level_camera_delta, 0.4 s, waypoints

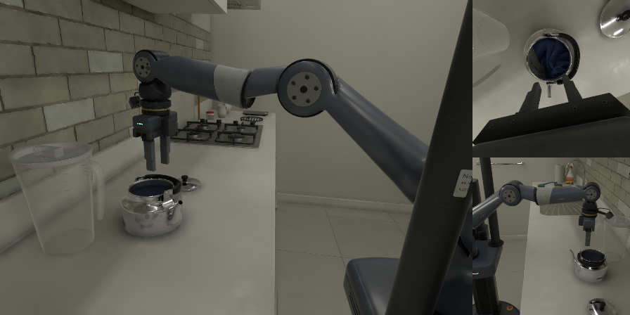R -183 235 646, -1 100 1, 37 0 93, 45. Camera 410, 1 32 95, 100 -4 0

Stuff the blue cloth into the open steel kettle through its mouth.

R548452481500500500549
